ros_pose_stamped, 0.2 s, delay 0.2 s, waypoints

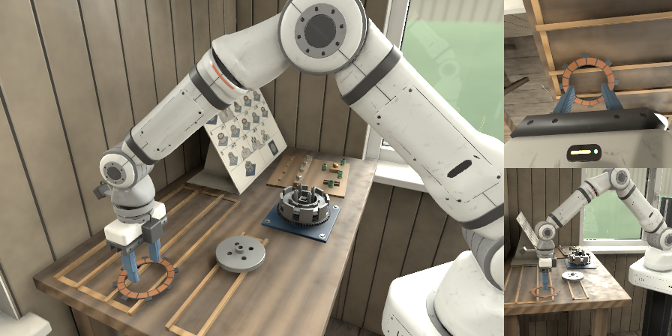R 564 -329 45, 1 0 -100, -71 -70 0, 52. Base. Camera 540 220 507, -31 -84 -44, -94 34 1
pose: {position: {x: 0.5639, y: -0.3288, z: 0.0446}, orientation: {x: 0.923, y: -0.385, z: 0.004, w: 0.001}}
gripper: {position: 0.0517}
base: {forward: 0.0000, left: 0.0000, turn_left: 0.000}

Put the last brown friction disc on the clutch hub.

pose: {position: {x: 0.5639, y: -0.3298, z: 0.0247}, orientation: {x: 0.922, y: -0.387, z: -0.001, w: 0.001}}
base: {forward: -0.0002, left: -0.0001, turn_left: 0.001}
